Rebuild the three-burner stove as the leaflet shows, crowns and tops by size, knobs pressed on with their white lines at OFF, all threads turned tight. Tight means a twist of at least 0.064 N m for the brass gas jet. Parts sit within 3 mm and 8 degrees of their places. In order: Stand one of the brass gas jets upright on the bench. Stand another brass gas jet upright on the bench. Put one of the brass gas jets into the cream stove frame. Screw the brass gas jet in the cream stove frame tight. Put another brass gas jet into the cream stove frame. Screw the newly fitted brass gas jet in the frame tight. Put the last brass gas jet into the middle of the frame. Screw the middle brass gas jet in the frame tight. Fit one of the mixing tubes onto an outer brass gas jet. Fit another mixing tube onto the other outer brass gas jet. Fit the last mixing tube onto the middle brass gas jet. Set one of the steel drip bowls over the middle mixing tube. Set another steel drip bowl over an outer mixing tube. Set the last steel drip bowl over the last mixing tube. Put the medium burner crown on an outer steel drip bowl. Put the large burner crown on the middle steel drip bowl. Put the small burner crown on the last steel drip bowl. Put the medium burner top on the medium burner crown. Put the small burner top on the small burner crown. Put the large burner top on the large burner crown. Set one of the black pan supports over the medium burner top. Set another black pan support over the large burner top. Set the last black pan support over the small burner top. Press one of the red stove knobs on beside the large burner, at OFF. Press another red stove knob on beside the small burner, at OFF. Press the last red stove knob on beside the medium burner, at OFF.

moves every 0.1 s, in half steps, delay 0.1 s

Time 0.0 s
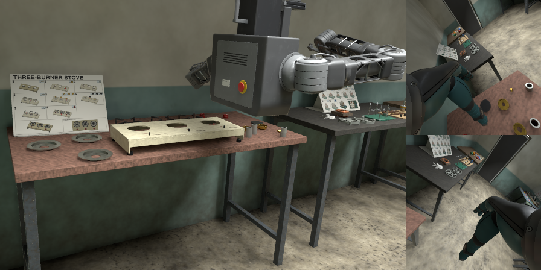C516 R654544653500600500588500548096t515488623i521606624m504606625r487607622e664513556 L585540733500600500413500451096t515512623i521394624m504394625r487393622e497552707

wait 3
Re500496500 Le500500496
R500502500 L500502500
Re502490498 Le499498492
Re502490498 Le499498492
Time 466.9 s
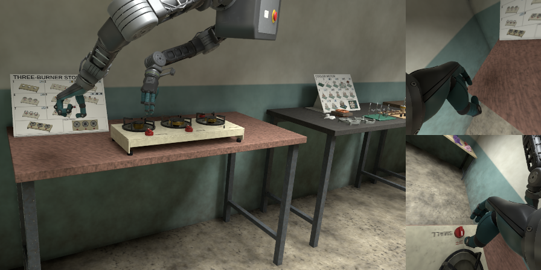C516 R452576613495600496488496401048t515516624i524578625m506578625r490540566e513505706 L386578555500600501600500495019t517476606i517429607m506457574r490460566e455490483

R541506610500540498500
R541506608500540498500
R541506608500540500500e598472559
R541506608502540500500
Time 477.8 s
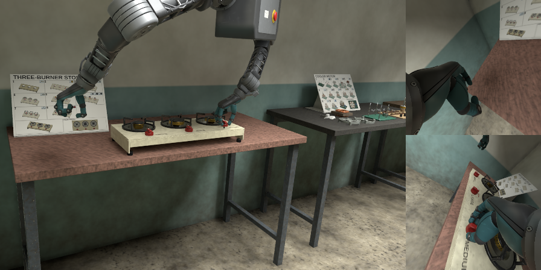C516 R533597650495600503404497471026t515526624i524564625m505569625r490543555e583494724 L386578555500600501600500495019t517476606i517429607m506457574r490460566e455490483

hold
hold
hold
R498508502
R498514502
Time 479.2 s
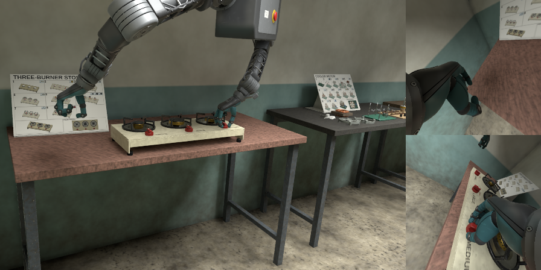C516 R533599650495600503404496471025t515526624i524563625m505569624r490543555e582496724 L387578555500600501600500495019t517476606i517429607m506457574r490460566e455490483

R500518502t503533487i498486495m500484494
R500508502
R500500504
R500492504
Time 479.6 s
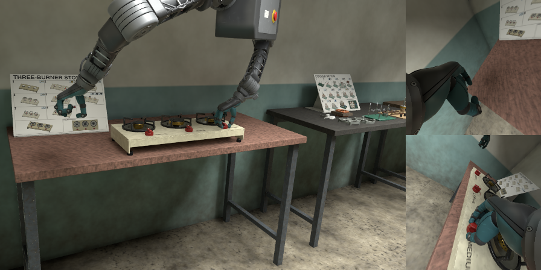C516 R533600650495600503404496471025t515526624i523563624m505568624r490543555e582496723 L387578555500600501600500495019t517476606i517429607m506457574r490460566e455490483

R500490502
hold
R498492502
hold
hold
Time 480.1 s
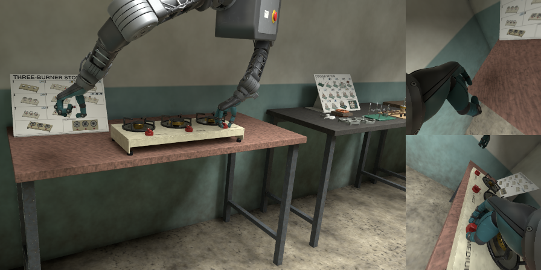C516 R533599650496600503404497471025t516527624i524564625m505569625r490543555e583495724 L386578555500600501600500495019t517476606i517429607m506457574r490460566e455490483

Rt502525492i498489496m500487495
Rt500509498i499496499m500495499
Rt500499500i500501500m500501500
Rt500497500i500503500m500503500
Rt500496500i500505500m500505500
Rt499491500i500511500m501509500r500498504
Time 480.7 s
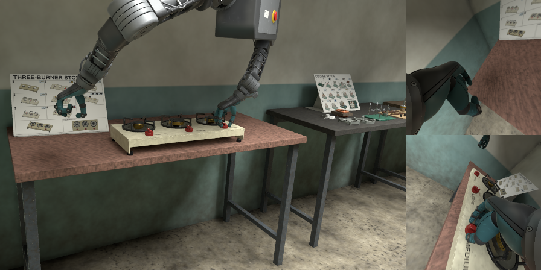C516 R533598650495600503404496471030t516523624i524566625m505571625r490543555e583495724 L387578555500600501600500495019t517476606i517429607m506457574r490460566e455490483

Rt499492500m501504500r500499505
Rt499496500r500500506
R502498500t500496500i500506500m501503500r500499506
R502482500t500495500i500506500m500506500r500499505
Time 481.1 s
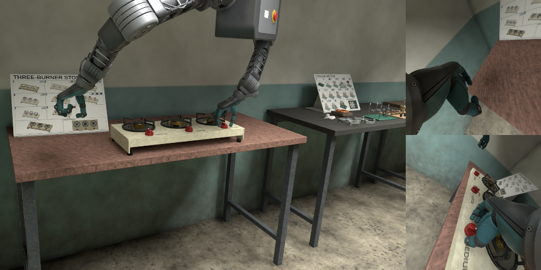C516 R533598650495600503404496471045t515516624i524576625m506576625r490542561e583495724 L387578555500600501600500495019t517476606i517429607m506457574r490460566e455490483

R500464502r500498504
R497456510m500503500
R494460517t500499500
R495476513
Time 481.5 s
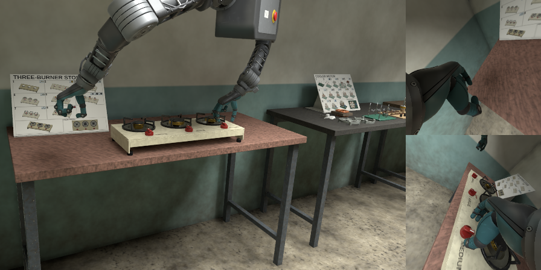C516 R532591651495600503404497471056t515511624i524582625m506582625r490540566e585490725 L387578555500600501600500495019t517476606i517429607m506457574r490460566e455490483

hold
R500500500
hold
hold
R500502500500512500500t500504500i500498500m500498500
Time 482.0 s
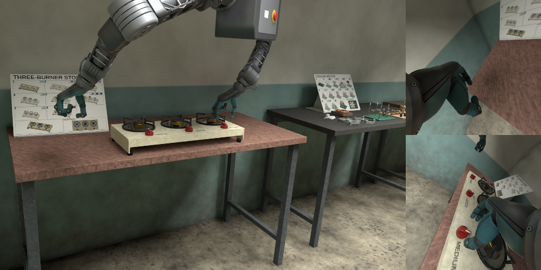C516 R532589653495600503404497471056t515511624i524582625m506582625r490540566e586487726 L386578555500600501600500495019t517476606i517429607m506457574r490460566e455490483

R500502500500524500500t501515499i499493500m500493499r500500498
R502502498498534498500t500506500i500497500m500498500r500501500
R502502498498538498500t501516498i499491500m500492499r500501498
R502504498498540498500t500495501i500501501m500501501r500500501
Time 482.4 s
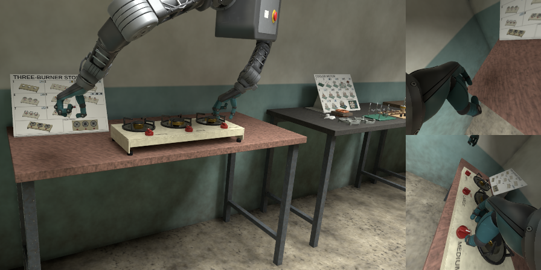C516 R532590653496600503401497484042t515521624i523577625m506578625r490540565e586490725 L386578555500600501600500495019t517476606i517429607m506457574r490460566e455490483

R500504498498540500500i500502500e491534489
R500504498498540500500
R500502498500540500500m500501500r500500501
R502502498500538498500
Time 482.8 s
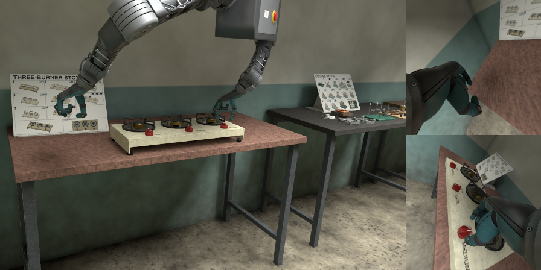C516 R532590652498600502401497516047t515516625i523578625m506578626r490540566e584498722 L386578555500600501600500495019t517476606i517429607m506457574r490460566e455490483

R502504498498538498500
R500504500498540498500
R500504498498540498500
R500502498500540498500
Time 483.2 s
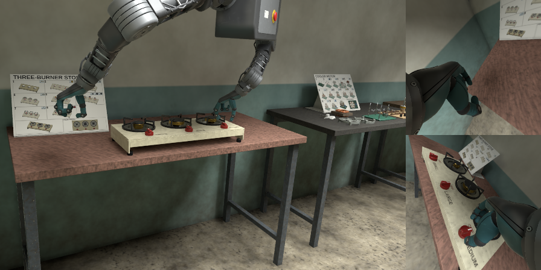C516 R533591652499600501408499539047t515516625i523578625m506578625r490540566e584503719 L386578555500600501600501495019t517476606i517429607m506457574r490460566e455490483

R500504498500536498500
R500508498500528500500
R502516498500518500500e490520487
R500524500
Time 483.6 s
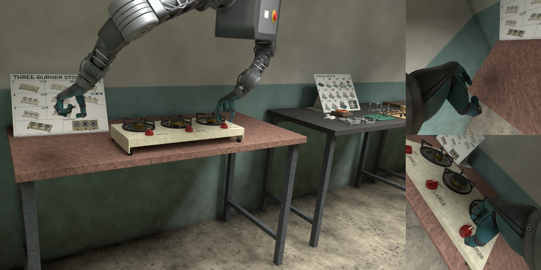C516 R533592651500600500420500560047t515516625i523578625m506578625r490540566e584509715 L386578555500600501600501495019t517476606i517429607m506457574r490460566e455490483

R498530498
R500534500
R502532500
R500520500
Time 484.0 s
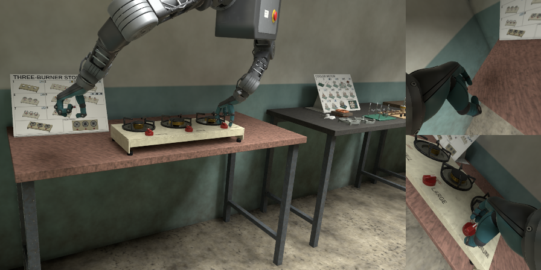C516 R533598651500600501422500563047t515516625i523578625m506578625r490540566e582512713 L386578555500600501600500495019t517476606i517429607m506457574r490460566e455490483

hold
hold
Rt500506500i500495501m500495500
hold
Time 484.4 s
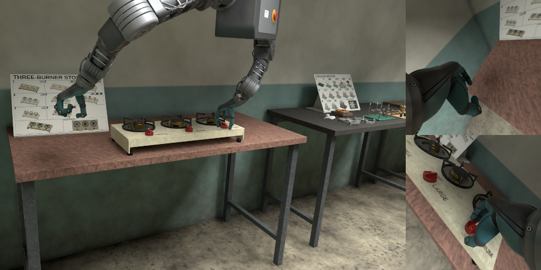C516 R533600651500600501422500563047t515516625i523578625m506578625r490540566e582513712 L387578555500600501600500495019t517476606i517429607m506457574r490460566e455490483

Rt500506500i500495500m500495500
Rt500506500i500493500m500495500
Rt500505500i500493500m500495500
Rt500506500i500494500m500495500
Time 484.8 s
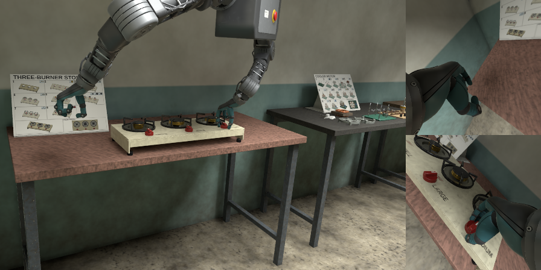C516 R533600651500600501422500563032t515524625i524571626m506571626r490540566e582513712 L386578555500600501600500495019t517476606i517429607m506457574r490460566e455490483

Rt500503499i500500499m500500499
Rt501514496i499492498m500494498r500500499
Rt502527491i498485496m500488495r500500497
Rt503535486i498479494m499482493
Rr500500497
Rt503534486r500500497
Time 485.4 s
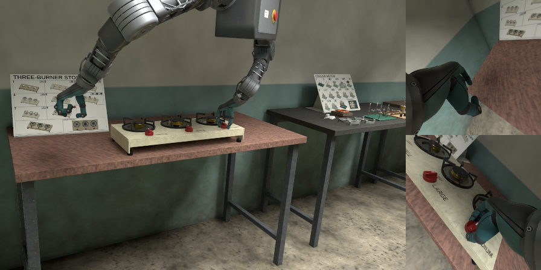C516 R533600651500600501422500563028t516526624i524569626m506569625r490540563e582513712 L386578555500600501600500495019t517476606i517429607m506457574r490460566e455490483

hold
Rr500500497
R500498500
R500486500r500501497
R500474502
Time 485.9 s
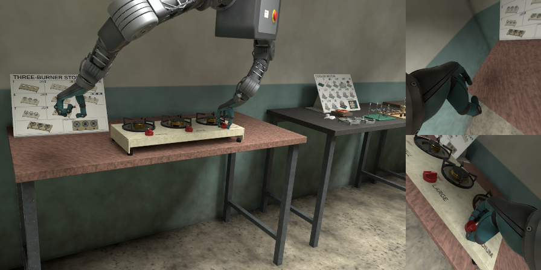C516 R533600651500600501422500563027t516527624i525569626m505569625r490540560e582513712 L386578555500600501600500495019t517476606i517429607m506457574r490460566e455490483

R500464500
R502462502t503531488i497483495m500485494r500501498
R500480500t502524492i497486496m500488496
R500492500
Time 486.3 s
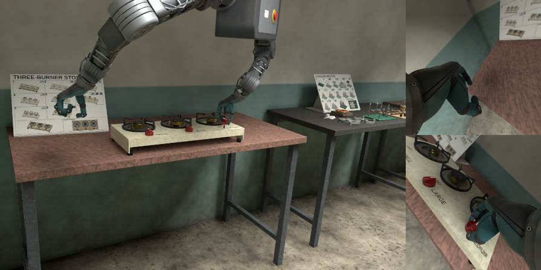C516 R533594651500600501422500563027t515527624i525569626m506570625r490542557e583511713 L387578555500600501600500495019t517476606i517429607m506457574r490460566e455490483

Rt503524492i498486496r500501499
hold
hold
R500508500500490500500
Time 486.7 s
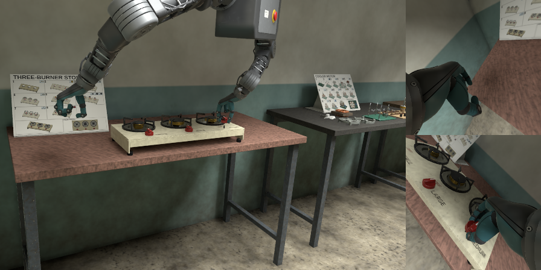C516 R533593651500600501422500563028t516526624i524569626m506569625r490543556e583510714 L386578555500600501600500495019t517476606i517429607m506457574r490460566e455490483

R500516498500478502500
R500518500502478502500
R500516498502486502500
R498516498
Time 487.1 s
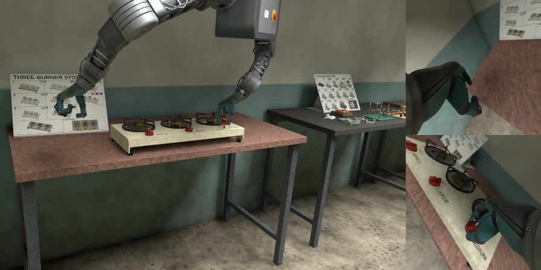C516 R533596651499600501416499554028t516526624i524569626m506569625r490543556e583509715 L387578555500600501600500495019t517476606i517429607m506457574r490460566e455490483

R498514498
R500508500
hold
hold
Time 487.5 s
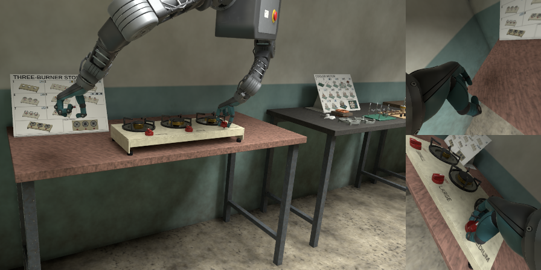C516 R533598651499600502415498552028t516526624i524569626m506569625r490543556e583510714 L387578555500600501600500495019t517476606i517429607m506457574r490460566e455490483

hold
R500506500
R500510500t501519494i499490497m500491497
Rt500507498i500496499m500497499e492502503
Rt500499500i500501500m500501500
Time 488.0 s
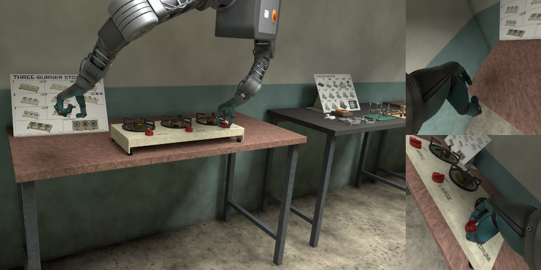C516 R533600651499600502415498552028t516526624i524569626m506569625r490543556e583511714 L386578555500600501600500495019t517476606i517429607m506457574r490460566e455490483

Rt500497500i500503500m500503500
Rt500496500i500505500m500505500
Rt500492500i499507500m500508500r500498504
Rt500494500i499504500m500504500r500499505
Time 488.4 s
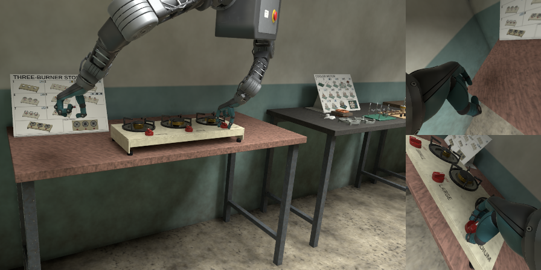C516 R533600651499600502415498552034t515523624i524572626m506573625r490543556e582511714 L387578555500600501600500495019t517476606i517429607m506457574r490460566e455490483

Rt500497500m501500500r500499505
Ri500499500r500499506
R498498500498498498500r500499505
R498496502496498498500t500505500i500494500m500495500r500499505
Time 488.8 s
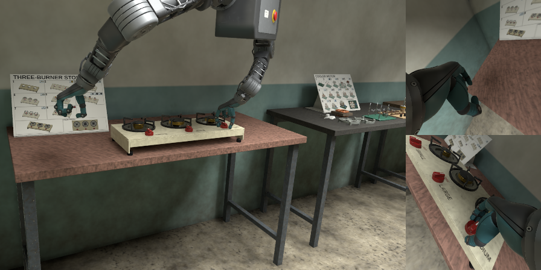C516 R533600651499600502415498552043t515518624i523576626m506576625r490541562e582511714 L386578555500600501600500495019t517476606i517429607m506457574r490460566e455490483

R498496502m500495500
Ri500494500m500495500r500500501
Rt500504500i500494500m500495500
Ri500494500m500495500
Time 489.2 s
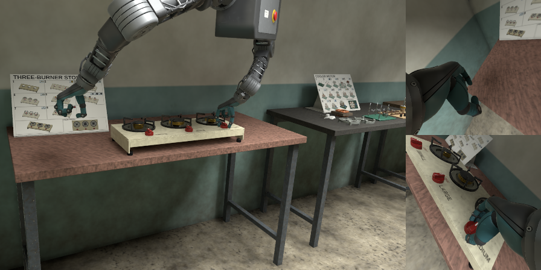C516 R532599651500600500414500552033t515522624i523570626m507571625r490540566e582510715 L387578555500600501600500495019t517476606i517429607m506457574r490460566e455490483

Rt500501500i500499500m499500500
Rt501512498i499493498m499494498r500500499
Rt502525492i499487496m499488495r500500497
Rt503534487i498482494m500483493
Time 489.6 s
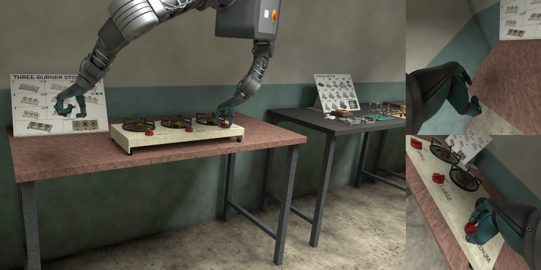C516 R532599651499600500414500552029t515525624i524568626m506569625r490540565e582510715 L386578555500600501600500495019t517476606i517429607m506457574r490460566e455490483

R500504500i498482494r500500497
R500506500t503533488i497480494m500481493r500500497
hold
Rt503533487i497481494m499482493r500500497
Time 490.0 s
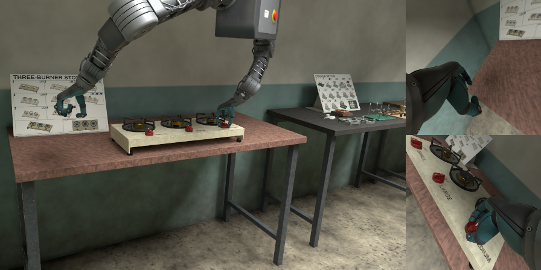C516 R532599651499600500414500552027t515525624i524567625m507568625r490541562e582510715 L386578555500600501600500495019t517476606i517429607m506457574r490460566e455490483

hold
Rt504534487r500501497
hold
R502504500500504498500
R502504500500508498500r500501498
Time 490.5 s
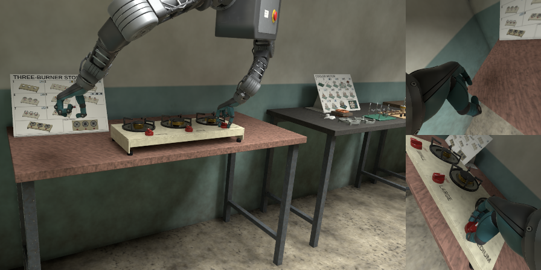C516 R532599651499600500414500552027t515525624i524566626m507568625r490541558e582510715 L386578555500600501600500495019t517476606i517429607m506457574r490460566e455490483

R502504500500510500500
R502504500500510500500
R502506500500510500500
R502512500
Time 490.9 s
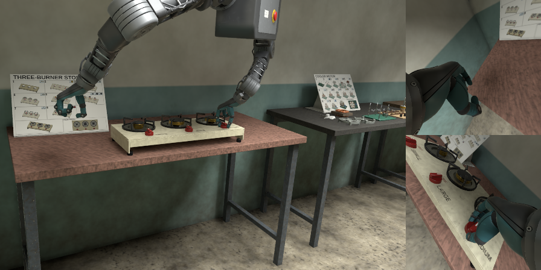C516 R532599651499600500417500556027t515525624i524566626m507568625r490542556e582511714 L386578555500600501600500495019t517476606i517429607m506457574r490460566e455490483

R502518500
R502522500
R502518500
R504508500
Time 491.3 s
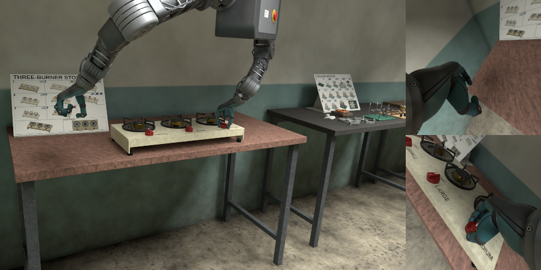C516 R532600651499600500419499559027t515525624i524566625m507568625r490542556e582512713 L386578555500600501600501495019t517476606i517429607m506457574r490460566e455490483

R504500500
R504492500
R504490500
R502490500
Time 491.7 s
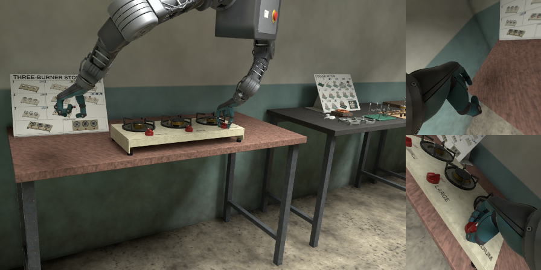C516 R532600651499600500419499559027t515525624i524566625m507568625r490542556e582512713 L386578555500600501600500495019t517476606i517429607m506457574r490460566e455490483

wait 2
Rt501518495i499491497m499491497
Rt499500500i500499500m500499500
Rt500498500i500502500m500502500
Rt500496500i500504500m500504500
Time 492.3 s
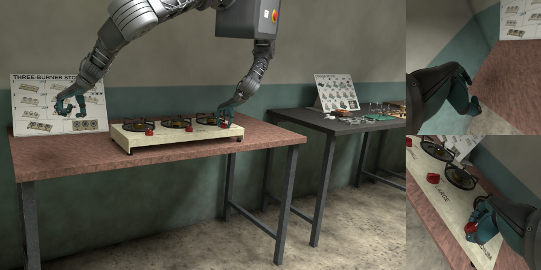C516 R532599651499600500419500559031t515523625i525568626m507570626r490542556e582511713 L386578555499600501600501495019t517476606i517429607m506457574r490460566e455490483

Rt500491499i499510499m500509499r500499502
Ri499510499m500509499r500499505
Rt500496500i499506500m500504500r500498506
Ri500501500r500499506
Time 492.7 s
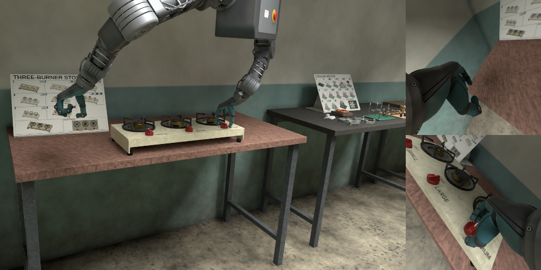C516 R532598651499600500419500559048t515515624i524577625m507578625r490541559e582511714 L386578555500600501600500495019t517476606i517429607m506457574r490460566e455490483

R500492500t500499500i500501500m499501500r500499505
R502476500
R502460500r500500502
R502448500500498498500t500499500
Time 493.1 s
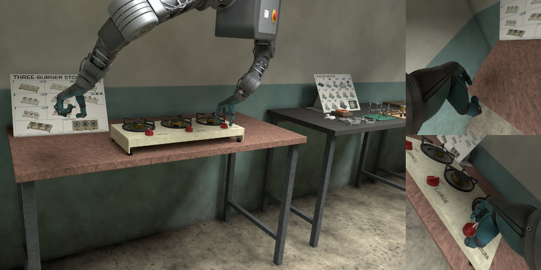C516 R533595651500600500419500559049t515515624i524579625m506579625r490540565e583510714 L386578555500600501600500495019t517476606i517429607m506457574r490460566e455490483

R500448500t500497500i500503500m500503500e502480516
R500454502
R500470500i500503500
R502486500
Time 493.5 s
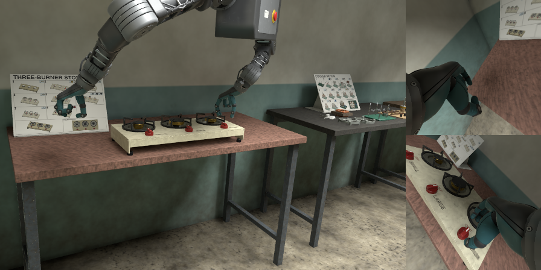C516 R533585651500600500418500558055t515512624i524582625m506582625r490540566e584506717 L386578555500600501600500495019t517476606i517429607m506457574r490460566e455490483

hold
hold
R500500500
R500492500e498494500 L500492500e500492500
R500480500e498480500 L500480500e500480500
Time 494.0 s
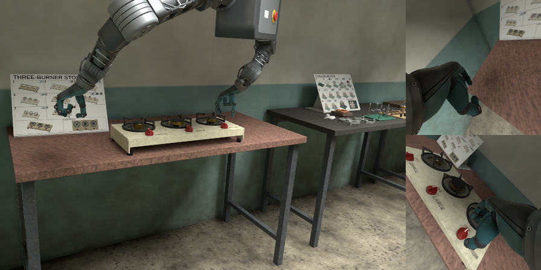C516 R533585651500600500418500558056t515512624i524582625m506582625r490540566e584506717 L386578555500600501600500495019t517476606i517429607m506457574r490460566e455490483

R500464500e500464500 L500464500e500464500
R500452500e502456500 L500452500e500454500
R500446500e502454500 L500446500e500452498
R498452500e500456500 L500450500e500454498
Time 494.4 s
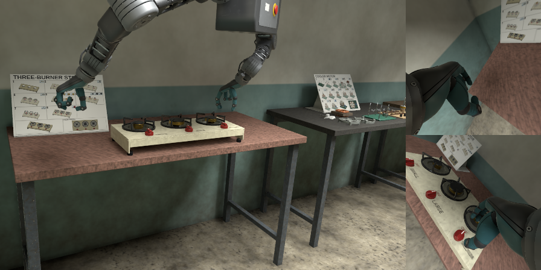C516 R533577651500600500418501558056t515512624i524582625m506582625r490540566e584500717 L387570555499600501600501495019t517476606i517429607m506457574r490460566e455484483

R500456500e500458500 L500456500e500456500
R500458500e500458500 L500458500e500458500
R500456500e500458500 L500458500e500458500
R500460500e500458500 L500460500e500460500
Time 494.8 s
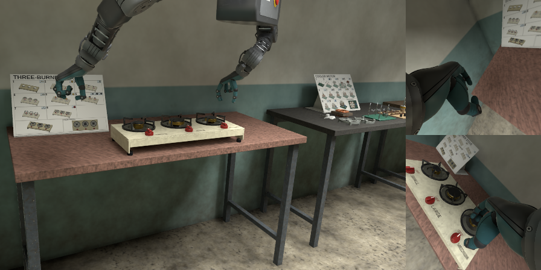C516 R533566651500600500418501558056t515512624i524582625m506582625r490540566e584489717 L387560555500600501600501495019t517476606i517429607m506457574r490460566e455473483

R500458500e500458500 L500458500e500458500
R500460500e500458498 L500460500e500458500
R500456500e500456500 L500458500e500456500
R500458500e500456500 L500458500e500458500
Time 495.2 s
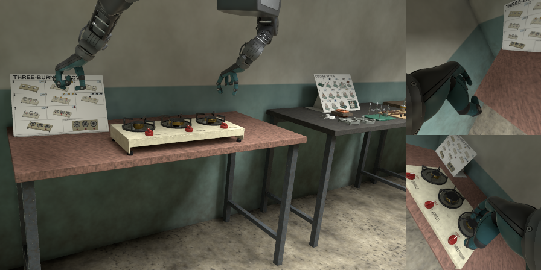C516 R533559651500600500418500558056t515512624i524582625m506582625r490540566e584482717 L387552555500600501600500495019t517476606i517429607m506457574r490460566e455467483

R500460500e498458498 L500460500e500458500
R500472500e498464496 L500470500e500464504
R500486500 L500486500
hold
